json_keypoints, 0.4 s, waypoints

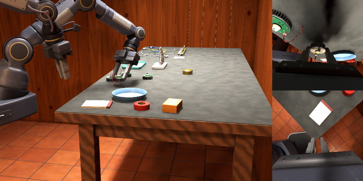R 334 244 131, 1 22 -98, 100 -4 0, 17. L 199 604 46, 14 -60 -79, 97 23 0, 49. Camera 1342 -353 384, -71 66 -26, 68 73 -1
{"right": {"points": [333.1, 217.5, 248.0, 315.2, 244.7, 131.0, 352.5, 243.4, 130.9]}, "left": {"points": [182.9, 676.3, 140.5, 232.7, 612.1, 45.8, 165.8, 596.5, 46.0]}}

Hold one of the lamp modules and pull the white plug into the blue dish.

{"right": {"points": [296.5, 300.0, 228.2, 276.8, 328.1, 111.7, 314.1, 330.0, 111.8]}, "left": {"points": [208.5, 588.3, 137.9, 257.6, 525.8, 43.3, 201.0, 508.9, 43.5]}}
